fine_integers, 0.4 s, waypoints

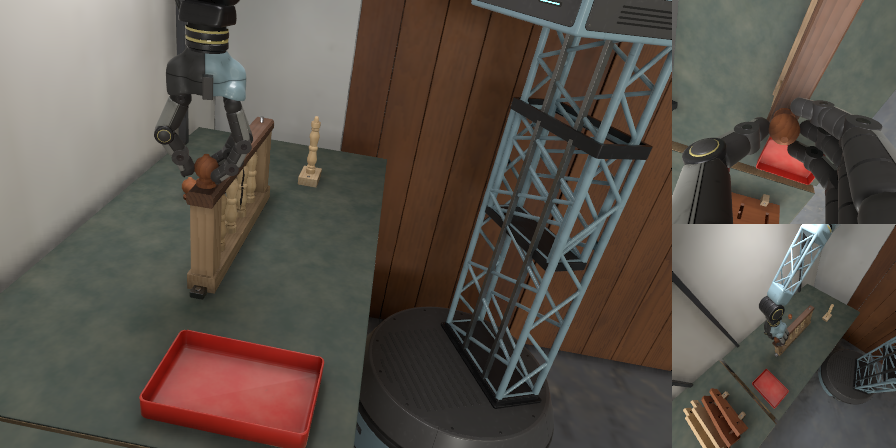R 739 187 236, 0 1 -100, -100 2 0, 35, tips 0 -29 176, 30 16 175, 0 29 179, -30 16 176. Camera 773 954 571, -28 -83 -49, -96 25 13
73874,18665,23600,-21898,22426,50,3487,0,-2890,17609,3034,1606,17508,0,2927,17876,-3035,1630,17553

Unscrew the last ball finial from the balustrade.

73677,18676,23481,-21871,22473,76,4888,0,-3743,17524,3034,3035,17709,0,3622,17781,-3034,3062,17653
